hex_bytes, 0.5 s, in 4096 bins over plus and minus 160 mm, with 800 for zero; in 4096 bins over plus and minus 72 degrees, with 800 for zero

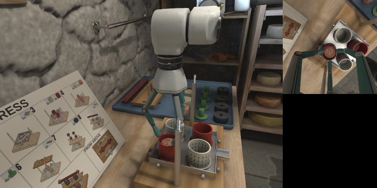R 59 342 431, 0 100 0, 97 0 -25, 49, tips 0 -30 199, 27 16 200, -26 16 200. Base. Camera 453, -3 43 90, 100 6 0

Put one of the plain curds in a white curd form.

C9F77E75E8017FE850AAA8007D27FE8248137FF7DD8157FF800800800
